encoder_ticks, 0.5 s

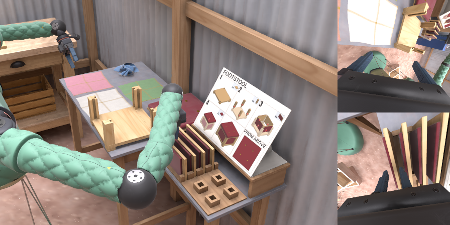R joints 88 58 -83 111 91 -95 -37, 725 -310 167, 0 0 -100, 100 -1 0, 30. L joints 84 94 -76 124 -54 70 -152, 550 437 251, 13 -64 -76, -1 -77 64, 110. Torso joints 591. Base. Camera 69 -1431 1103, 42 74 -53, 87 -49 1
3051,2712,1099,3309,3082,969,1629,30,3008,3120,1185,3458,1435,2843,323,110,591,0,0,2048

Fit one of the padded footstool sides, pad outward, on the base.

3022,2714,1068,3312,3042,1017,1630,30,3008,3120,1185,3458,1435,2843,323,110,591,0,0,2048
